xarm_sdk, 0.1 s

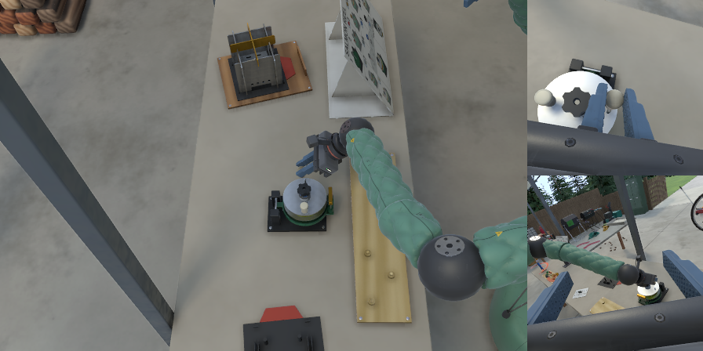R 688 -110 560, 44 89 -7, 89 -45 -12, 110. L 947 227 176, 66 23 -71, 33 -94 0, 20. Camera 589 1027 1484, 29 -47 -83, -92 -37 -10
right.set_servo_cartesian([687.8, -110.2, 559.7, -121.5, -82.1, 5.1])
right.set_gripper_position(850)
left.set_servo_cartesian([947.1, 227.4, 176.3, 179.8, -44.5, 19.4])
left.set_gripper_position(157)

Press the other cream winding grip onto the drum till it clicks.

right.set_servo_cartesian([687.5, -110.1, 559.9, -121.5, -82.2, 5.1])
left.set_servo_cartesian([944.5, 225.8, 171.6, 179.8, -44.5, 19.3])
left.set_gripper_position(80)
